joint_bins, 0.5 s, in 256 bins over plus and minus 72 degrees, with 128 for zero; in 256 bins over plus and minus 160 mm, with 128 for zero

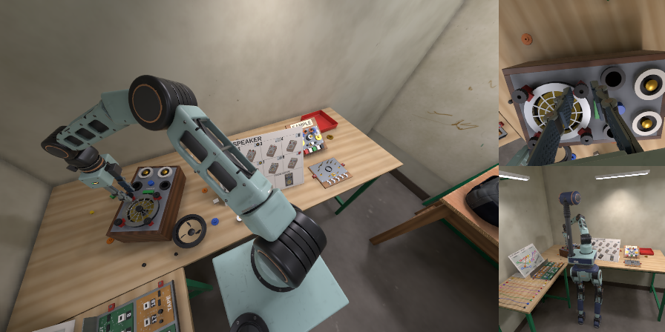R joints -21 57 40 72 -37 64 -13, 480 417 957, 0 0 -100, 98 -22 0, 33. Torso joints 418. Base. Head -24 52. Camera -12 104 1548, 56 -25 -79, -41 -91 0

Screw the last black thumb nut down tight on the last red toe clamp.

136 135 146 129 111 134 34 61 129 128 128 128 128 128
